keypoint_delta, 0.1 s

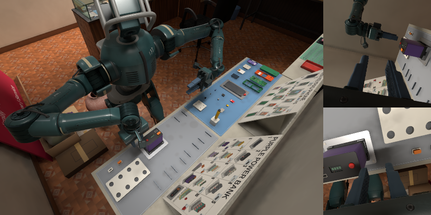R -106 655 315, 0 100 0, -75 0 -67, 29. L 131 564 541, -75 0 -67, 0 100 0, 30. Base. Camera 778, 0 79 61, 100 0 0

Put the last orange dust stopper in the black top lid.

R460518477498500499498500499 B500500500
